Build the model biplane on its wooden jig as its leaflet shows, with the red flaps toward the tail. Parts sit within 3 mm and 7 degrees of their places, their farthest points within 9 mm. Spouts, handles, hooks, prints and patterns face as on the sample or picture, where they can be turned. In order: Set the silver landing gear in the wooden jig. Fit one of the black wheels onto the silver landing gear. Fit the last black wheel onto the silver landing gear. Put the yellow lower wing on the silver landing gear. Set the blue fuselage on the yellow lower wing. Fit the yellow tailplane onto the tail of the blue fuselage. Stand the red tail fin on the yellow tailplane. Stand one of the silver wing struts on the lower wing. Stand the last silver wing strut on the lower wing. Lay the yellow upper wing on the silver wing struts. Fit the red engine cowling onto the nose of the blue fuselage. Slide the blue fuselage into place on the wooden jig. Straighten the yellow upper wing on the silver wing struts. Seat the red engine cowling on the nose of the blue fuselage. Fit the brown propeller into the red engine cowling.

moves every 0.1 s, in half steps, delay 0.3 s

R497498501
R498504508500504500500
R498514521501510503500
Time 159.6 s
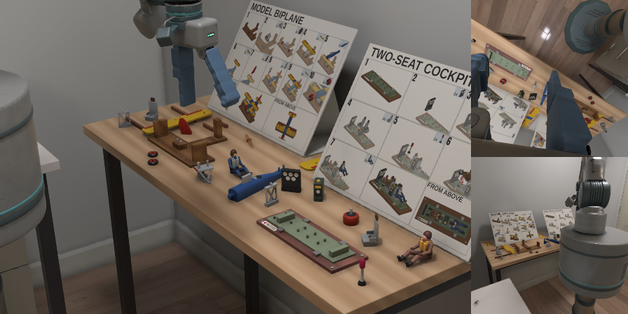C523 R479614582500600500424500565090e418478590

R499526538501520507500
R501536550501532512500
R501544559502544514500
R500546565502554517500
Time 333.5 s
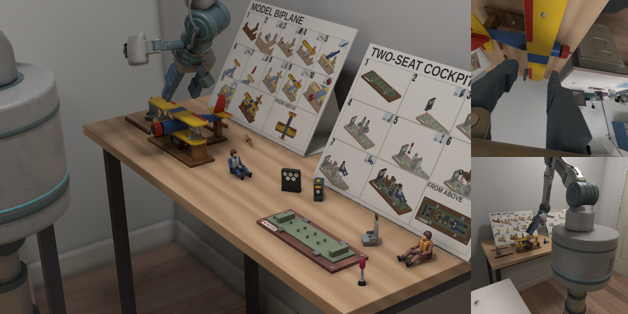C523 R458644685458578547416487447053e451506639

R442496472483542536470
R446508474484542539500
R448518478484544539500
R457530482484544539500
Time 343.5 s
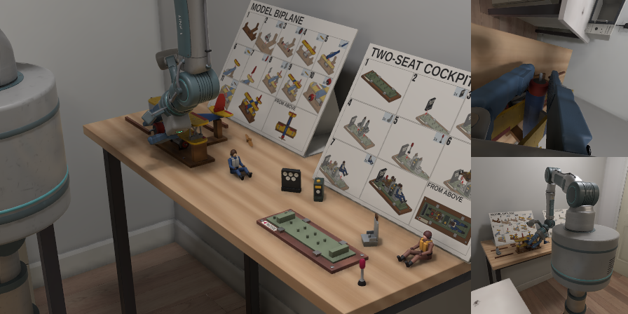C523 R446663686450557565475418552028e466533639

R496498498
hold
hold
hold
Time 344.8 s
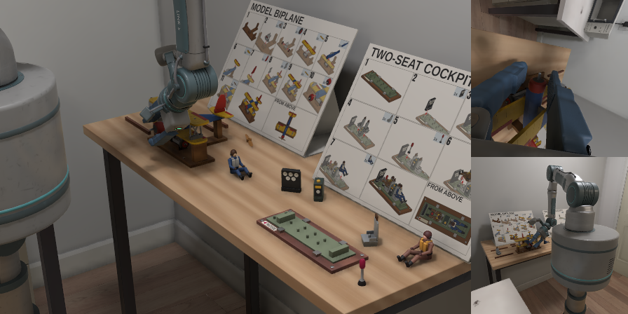C523 R446659683452557567475418552040e466529635

R508458506481538533500
R510460507479542536500
R511464510477544535490
R511466513477546535500
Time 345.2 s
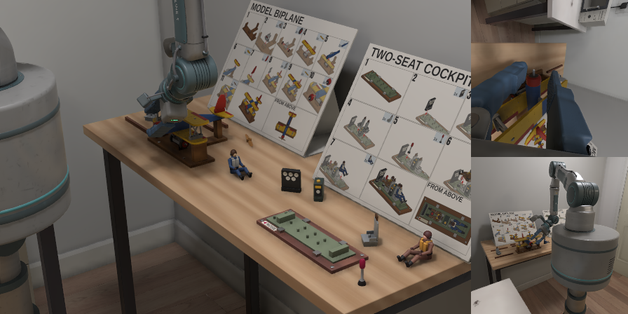C523 R449652681455556569495421561040e464522631

R511468513476546537500
R513472514478544538500
R518474518478544538500
R520482522476546537500
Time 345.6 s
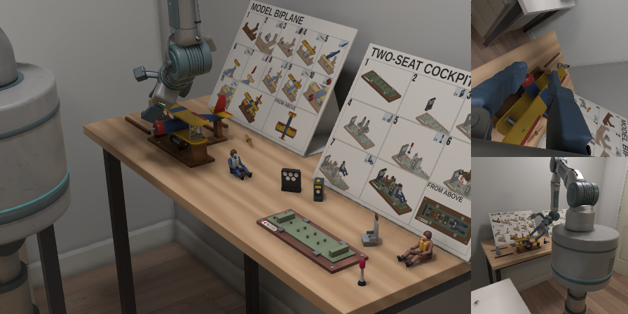C523 R451644683463557573536436568038e461515630

R522490523477546535500
R520506522477544535500
R519520519480540535500
R515528515483534529500
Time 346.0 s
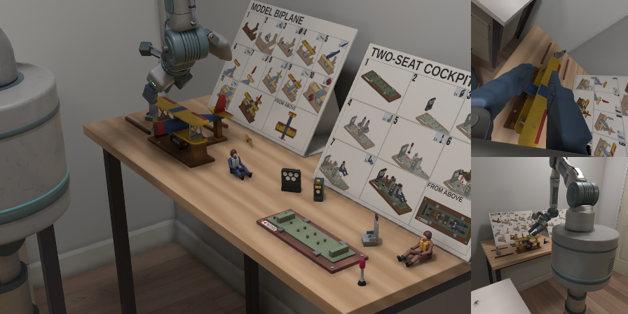C523 R455639686471560575572463558030e456508632

R512530508486528522500
R504530505491518513500
R499528502495508504500
R499516502
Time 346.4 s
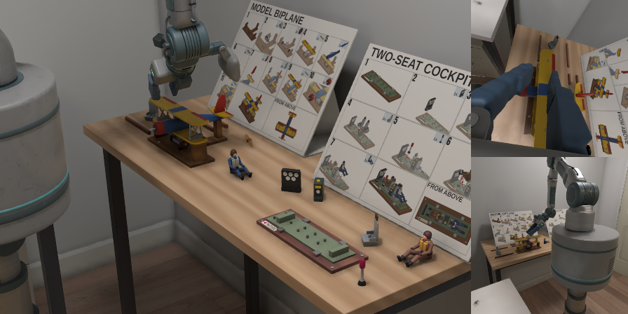C523 R460643690477564573592491537030e456510636

R497504501
hold
hold
R498502499
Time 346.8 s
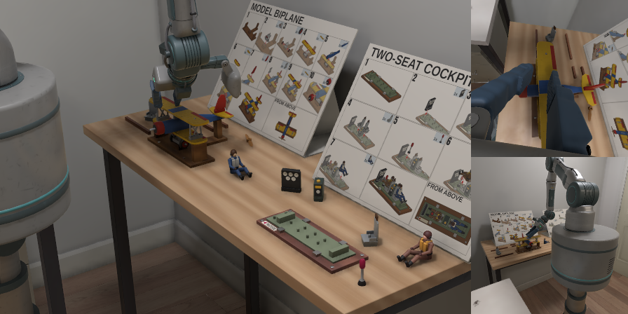C523 R461649691479566572596499529030e458514638

R496506498
R496508498
R496506500
R496504500
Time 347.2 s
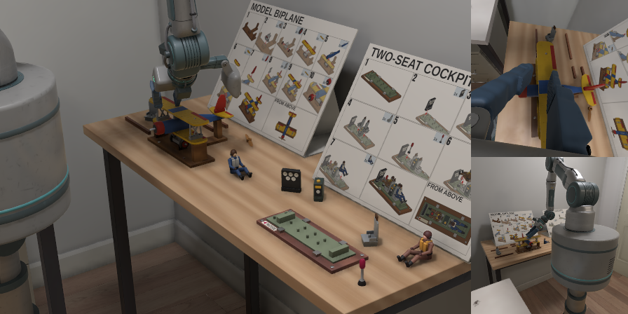C523 R461649691479566572596499529030e458514638

R496504500
R496506500
R497508501
hold
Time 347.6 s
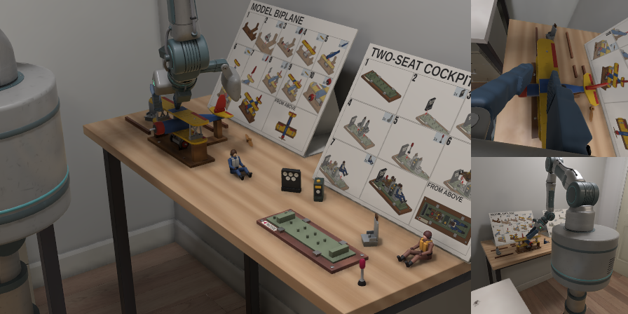C523 R461651691479566572596499529030e459516638

hold
R497500501
R498492499
R498480499
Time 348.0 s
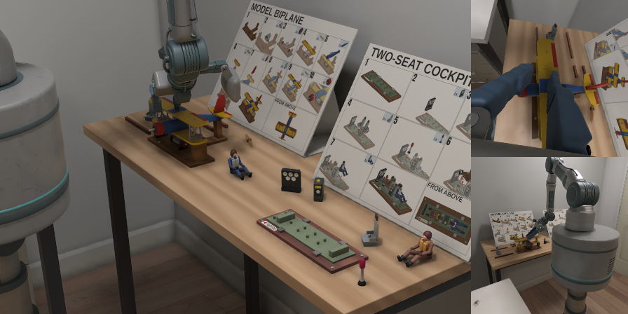C523 R461651691479565573596498529030e459516638

R496466498
R496454498
R497442501
R498428508501502498500
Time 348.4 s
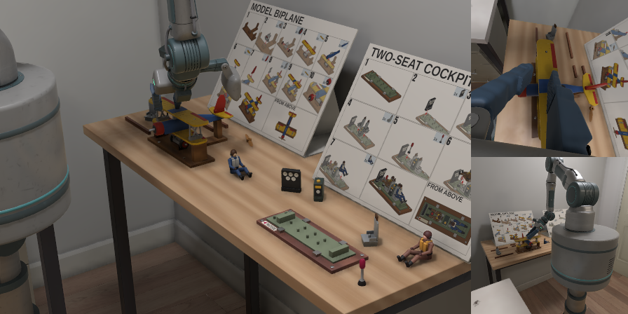C523 R461650691479566572596499529030e458515638

R504418522503504499500
R513424554505504498500
R521438585506506497500
R528458607506506497500
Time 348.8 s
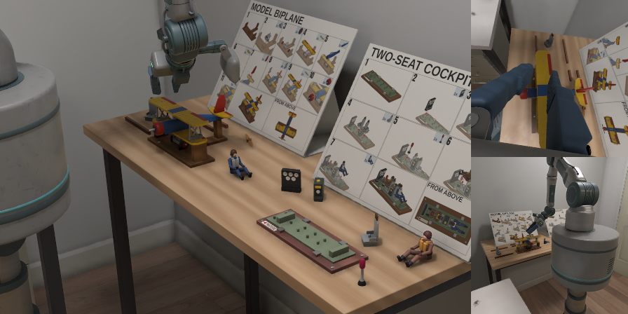C523 R461638691480566572596498529030e452504636

R532472616507508495495
R539484615507510495500
R546488612509510496500
R560490601510510494500
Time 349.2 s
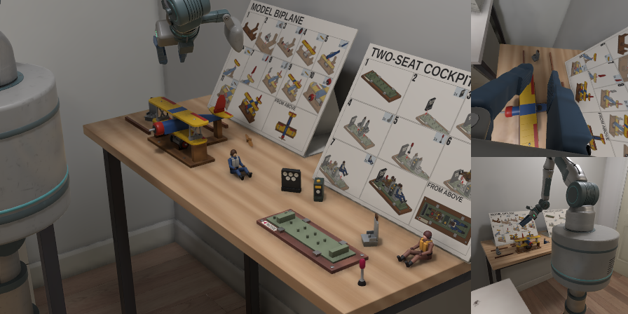C523 R464626704483564575597496525030e443497641

R577494583510510494500
R592498527510512494500
R600502468510512494500
R596504424511512492500
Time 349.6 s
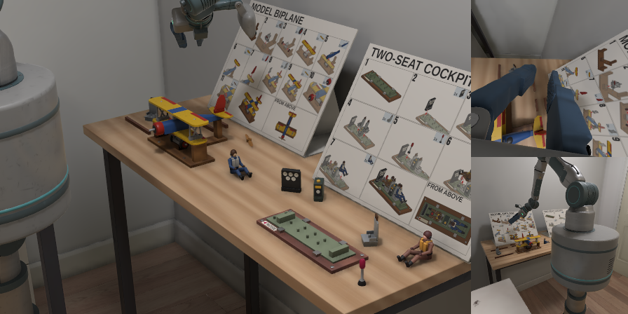C523 R473622729489560579598492519025e442502652

R583510406510512494500
R571520402508512493500
R562532402507510495500
R553550410507510495500
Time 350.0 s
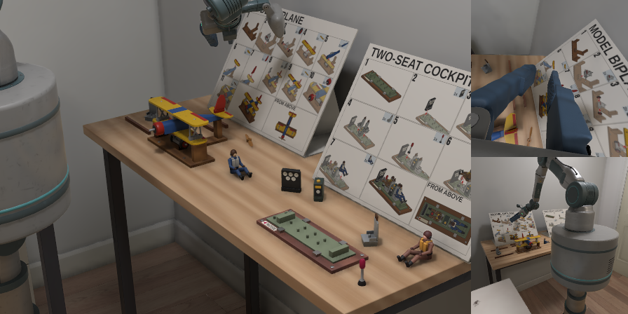C523 R495622729499554584599486510025e450509648

R546570420507510495500
R533592441507510495500
R520604461507508495500
R505612482505508496500
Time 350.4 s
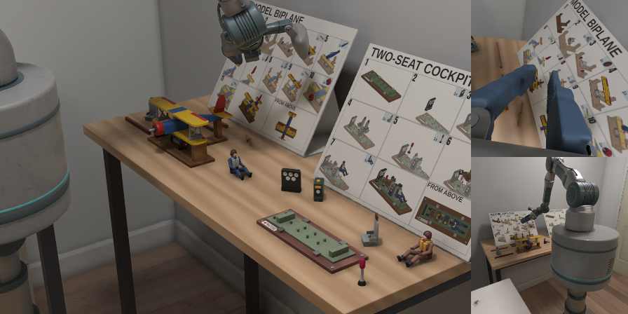C523 R510630708507549587598482502025e460516636

R495610493504506497500
R478594502504504497500
R469574507501504498500
R463550510
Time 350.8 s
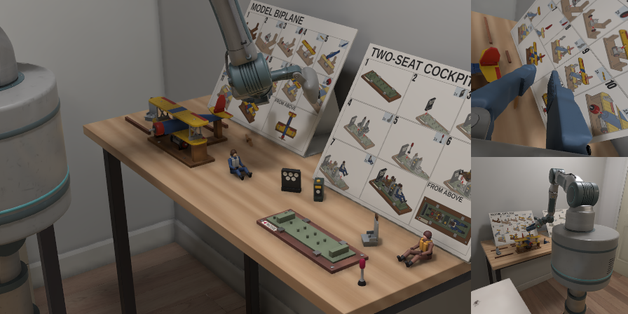C523 R515651699514545588598479495025e470536632

R466534509
R479518505
hold
hold
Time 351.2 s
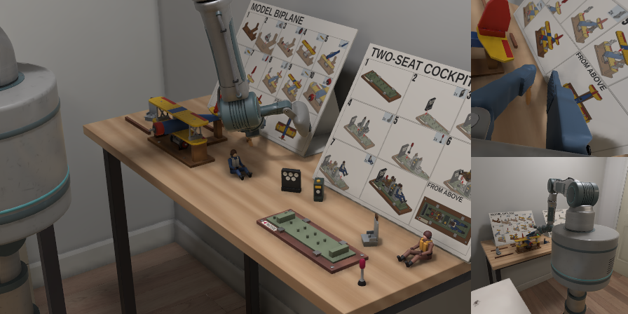C523 R511667700516543589597478493025e472551634

hold
R496496500
R495498502500500500494
R493504505
R488512510501500498490
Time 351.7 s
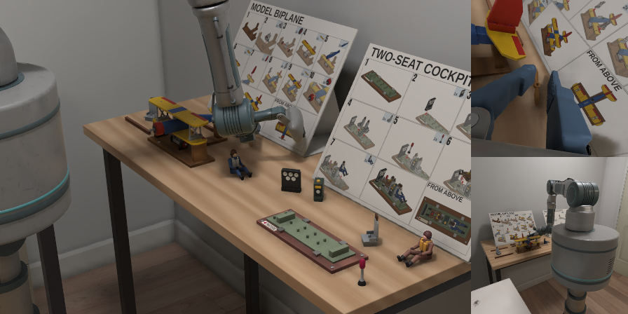C523 R508671701517543589597478492025e472553635

R490516511
R494514508
R497508505
R495502504
